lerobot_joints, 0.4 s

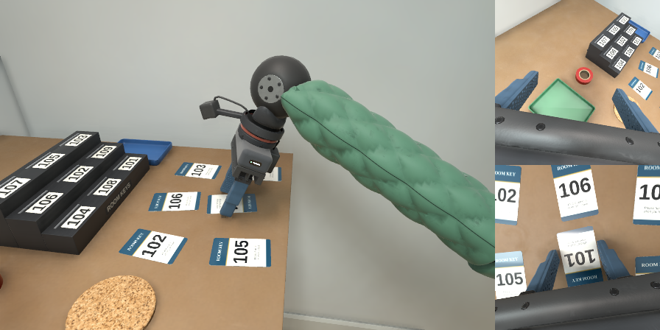R joints 12 3 -9 105 19 -95 -31, 738 -117 15, 28 29 -92, 71 -70 0, 57. L joints 50 70 -67 121 39 -38 -142, 744 319 211, 71 -34 -62, -46 -89 -4, 110. Torso joints 776. Camera 410 195 338, 58 -64 -50, -75 -67 -1
{"right_j1.pos": 11.7, "right_j2.pos": 2.8, "right_j3.pos": -9.2, "right_j4.pos": 104.9, "right_j5.pos": 18.5, "right_j6.pos": -95.4, "right_j7.pos": -31.0, "right_grip.pos": 52, "left_j1.pos": 49.5, "left_j2.pos": 70.1, "left_j3.pos": -67.4, "left_j4.pos": 121.3, "left_j5.pos": 39.0, "left_j6.pos": -38.3, "left_j7.pos": -141.9, "left_grip.pos": 100, "t1.pos": 776.4}

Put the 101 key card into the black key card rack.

{"right_j1.pos": 11.5, "right_j2.pos": 2.9, "right_j3.pos": -9.3, "right_j4.pos": 104.8, "right_j5.pos": 18.1, "right_j6.pos": -94.9, "right_j7.pos": -30.9, "right_grip.pos": 46, "left_j1.pos": 49.5, "left_j2.pos": 70.2, "left_j3.pos": -67.4, "left_j4.pos": 121.3, "left_j5.pos": 39.0, "left_j6.pos": -38.3, "left_j7.pos": -141.8, "left_grip.pos": 100, "t1.pos": 776.1}
